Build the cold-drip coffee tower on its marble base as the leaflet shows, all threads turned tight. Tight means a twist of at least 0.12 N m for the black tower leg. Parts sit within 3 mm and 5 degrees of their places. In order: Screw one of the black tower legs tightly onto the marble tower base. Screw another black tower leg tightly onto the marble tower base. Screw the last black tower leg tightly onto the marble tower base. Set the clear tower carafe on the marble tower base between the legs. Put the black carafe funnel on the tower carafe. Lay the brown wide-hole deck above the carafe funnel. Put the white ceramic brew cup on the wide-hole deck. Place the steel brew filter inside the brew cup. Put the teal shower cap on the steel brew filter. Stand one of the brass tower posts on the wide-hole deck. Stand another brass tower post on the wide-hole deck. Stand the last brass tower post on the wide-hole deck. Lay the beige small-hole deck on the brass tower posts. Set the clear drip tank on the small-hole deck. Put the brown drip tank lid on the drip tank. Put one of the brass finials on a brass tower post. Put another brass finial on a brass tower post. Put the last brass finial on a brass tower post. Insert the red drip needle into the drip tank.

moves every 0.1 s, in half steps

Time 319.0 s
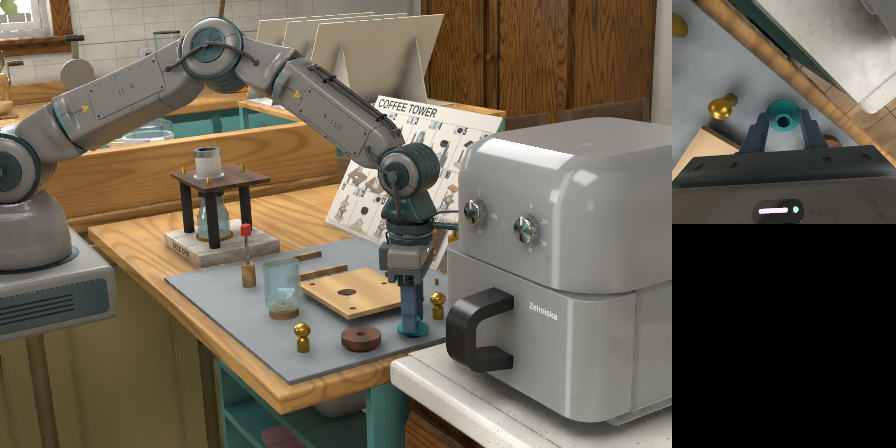C516 R525630557500600500473500404040e457530595

hold
R499500501499500499460
hold
hold
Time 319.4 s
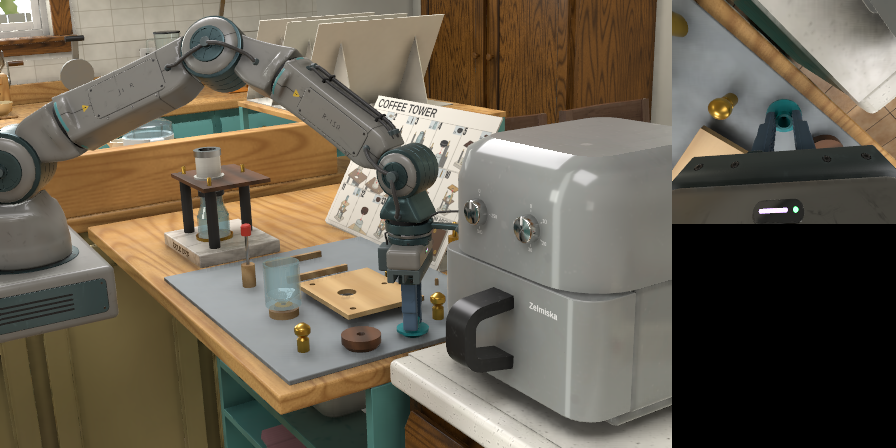C516 R525630557500600500473500404021e457530596

hold
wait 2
R499478501
R494456509500498500500
R481446526500492500500
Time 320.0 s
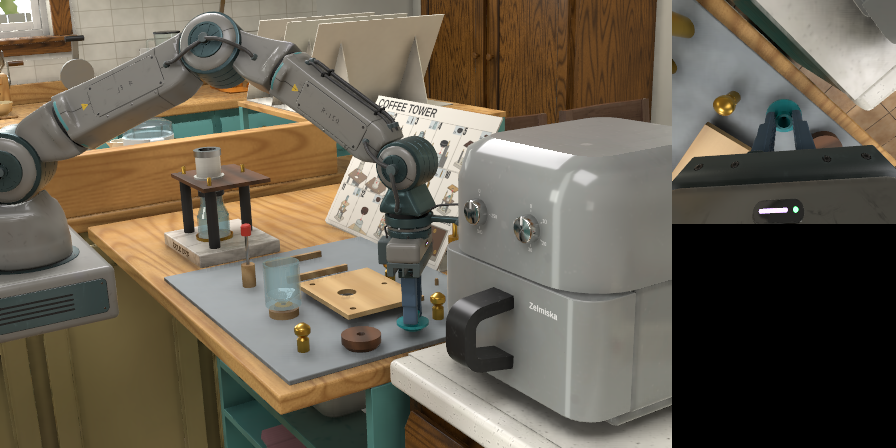C516 R525626557501600500473500404021e456527597

R464452549501486501500
R446454573501478501500
R432452593500474500500
R421452605500472500500
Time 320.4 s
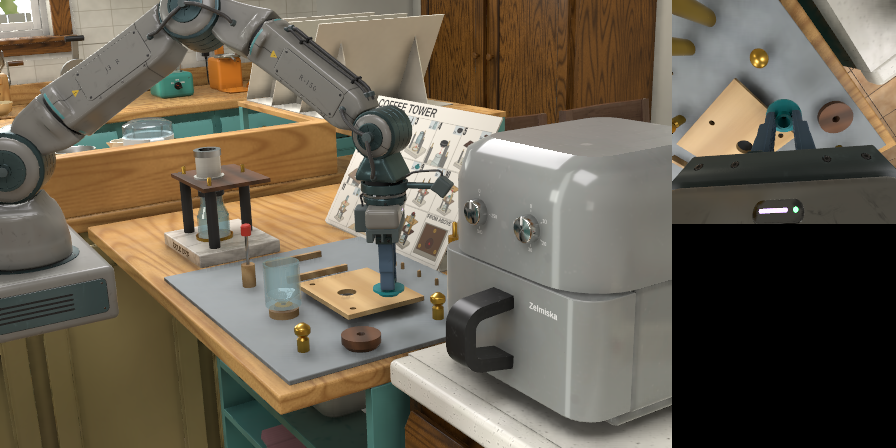C516 R515616571501600500487500401021e447512605

R420452609499472501500
R418452607500470503500
R420450609500470503500e415432548
R418450610501470501500
